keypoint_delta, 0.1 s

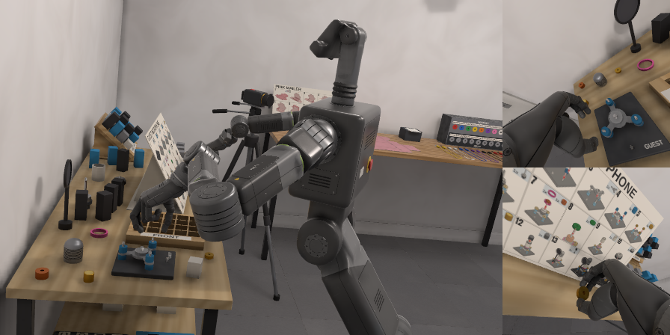R -93 603 1995, 0 100 0, -98 0 21, 19, tips 15 28 124, 24 63 125, 6 62 125, -10 42 56, -22 41 51. L -180 556 1284, 0 100 0, 97 0 24, 45, tips 15 -17 124, 24 -77 126, 7 -76 126, -10 -40 66, -22 -39 60. Base. Camera 690, 4 27 96, 99 -14 0

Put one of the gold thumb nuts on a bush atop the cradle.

R506470453487499503517500493t501511497i499494498m500495498r500500500l500501499 L500500500504500501495500499t500500500i500501499m500500499r500500500l500500500 B500500500
